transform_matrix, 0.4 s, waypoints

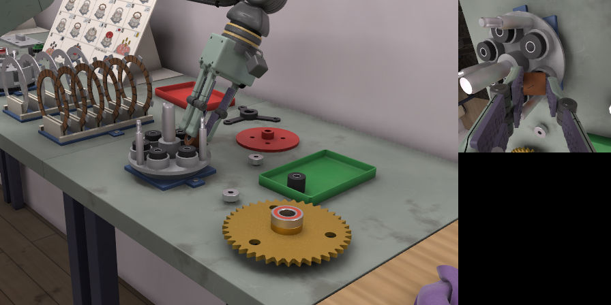R 561 -318 75, -44 19 -88, 81 -34 -48, 26. Base. Camera -193 -908 417, 76 53 -38, 58 -81 1
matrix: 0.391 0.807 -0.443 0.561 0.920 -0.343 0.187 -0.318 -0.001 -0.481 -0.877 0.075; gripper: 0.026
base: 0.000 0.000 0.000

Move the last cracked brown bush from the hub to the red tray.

matrix: 0.391 0.806 -0.443 0.570 0.920 -0.343 0.188 -0.318 -0.001 -0.481 -0.876 0.129; gripper: 0.017
